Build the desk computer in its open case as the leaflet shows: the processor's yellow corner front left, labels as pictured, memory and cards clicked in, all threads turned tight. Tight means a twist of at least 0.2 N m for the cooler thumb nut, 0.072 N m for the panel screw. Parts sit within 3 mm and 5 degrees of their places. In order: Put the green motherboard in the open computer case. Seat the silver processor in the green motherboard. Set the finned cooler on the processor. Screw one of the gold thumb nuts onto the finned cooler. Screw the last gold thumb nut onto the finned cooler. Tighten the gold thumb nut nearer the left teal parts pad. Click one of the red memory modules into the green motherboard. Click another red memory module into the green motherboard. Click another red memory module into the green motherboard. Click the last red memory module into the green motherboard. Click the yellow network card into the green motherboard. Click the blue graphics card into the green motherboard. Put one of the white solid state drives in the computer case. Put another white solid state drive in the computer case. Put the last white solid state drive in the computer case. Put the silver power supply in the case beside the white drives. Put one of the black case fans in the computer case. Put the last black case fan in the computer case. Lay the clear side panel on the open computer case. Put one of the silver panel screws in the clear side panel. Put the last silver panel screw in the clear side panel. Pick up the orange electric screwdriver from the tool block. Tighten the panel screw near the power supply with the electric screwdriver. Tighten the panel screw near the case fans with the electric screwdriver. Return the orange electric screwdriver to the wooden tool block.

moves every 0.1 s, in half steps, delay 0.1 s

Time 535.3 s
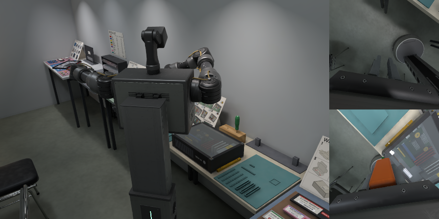C525 R497705661500600500600500507042e547608640 L412713660500600500574500433020e357621655

hold
R502514501
R502516501
hold
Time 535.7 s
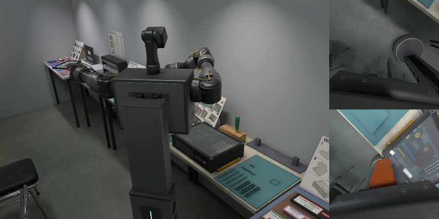C525 R497705661500600500600500507042e547608640 L412713660500600500574500433020e357621655

R502516501
hold
R502516501
hold
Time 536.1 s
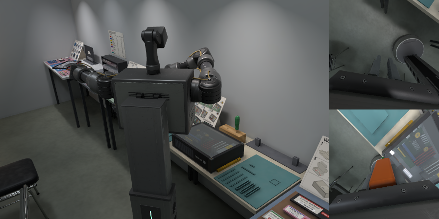C525 R497705661500600500600500507042e547608640 L412713660500600500574500433020e357621655

R502516501
hold
hold
hold
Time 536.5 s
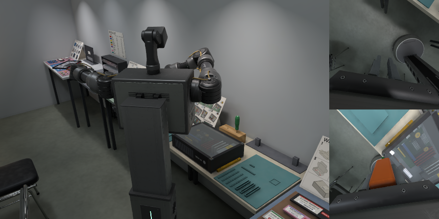C525 R497705661500600500600500507042e547608640 L412713660500600500574500433020e357621655

hold
hold
hold
hold
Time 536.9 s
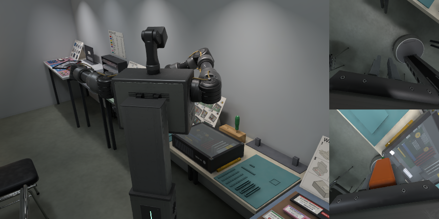C525 R497705661500600500600500507042e547609640 L412713660500600500574500433020e357621655

hold
hold
hold
hold
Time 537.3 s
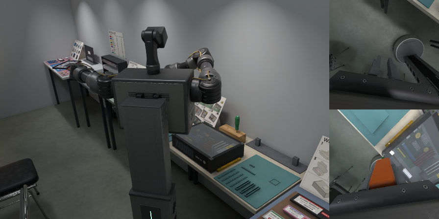C525 R497705661500600500600500508042e547608640 L412713660500600500574500433020e357621655

hold
hold
hold
hold
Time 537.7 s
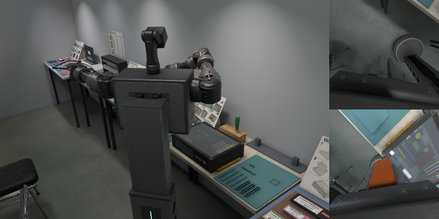C525 R497705661500600500600500509042e547608640 L412713660500600500574500433020e357621655

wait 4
R502508501500502500500
R502504501500500500500
R502502501500498500500
R502500501500498500500
R502498501
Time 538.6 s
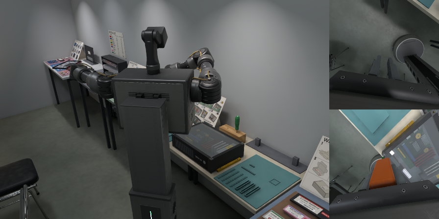C525 R497705662500600500600500510042e547608640 L412713661500600500574500433020e357621655

R500496500
R500488500
R500480500
R501472498
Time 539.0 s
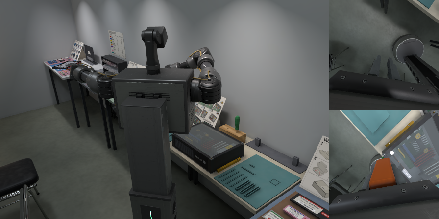C525 R497704662500600500600500510042e548607640 L412713661500600500574500433020e357621655

R499474497
R501482498
hold
hold
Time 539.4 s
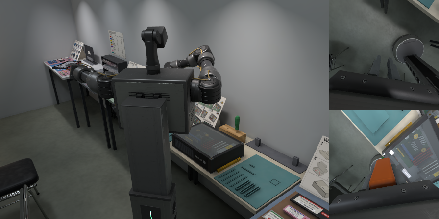C525 R497700661500600500599500510042e548605640 L412713661500600500574500433020e357621655

R500498500
hold
R504494501
R517488504500504500500
R547486509500514500500
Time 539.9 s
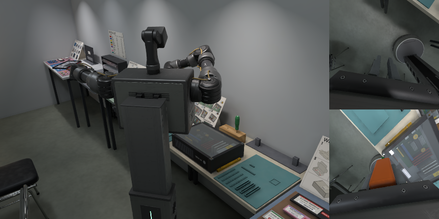C525 R499699662500600500600500509042e549604639 L412713661500600500574500433020e357621655

R584492518500526500500
R615500526500536500500
R628504528500540500500
R630502529500540500500
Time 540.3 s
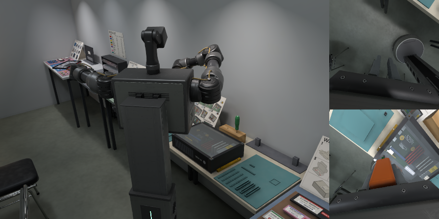C525 R519699667500600500599500487042e566604637 L412713661500600500574500433020e357621655

R630500529500542500500e585502473
R628500528500542500500e574500472
R628500528501540498500
R630502529501540498500
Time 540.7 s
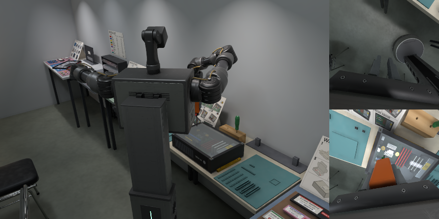C525 R545700673500600500591500459042e582605631 L412713661500600500574500433020e357621655

R630502529500542500500
R631506530500542500500
R630514529501540498500
R624520527501538498500
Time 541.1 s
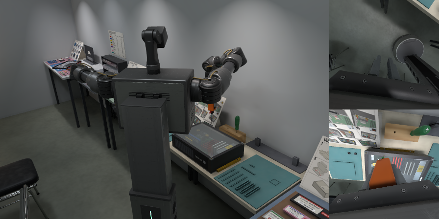C525 R569701679500600500577500437042e590607627 L412713661500600500574500433020e357621655

R619526527501538498500
R604522524501534498500
R578518516501524498500
R545508511501514498500
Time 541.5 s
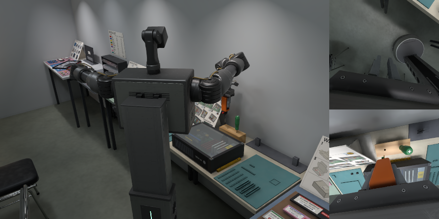C525 R592706684500600500559500419042e594614626 L413713661500600500574500433020e357621655

R517502504
R502498501500502500500
hold
hold
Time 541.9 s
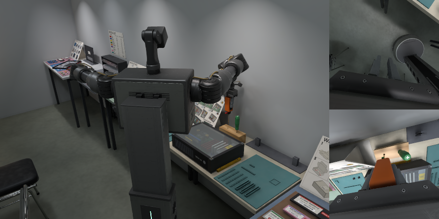C525 R596707685500600500555500417042e593616627 L412713661500600500574500433020e357621655

R497512498
R493528496
R493532496
R497526498
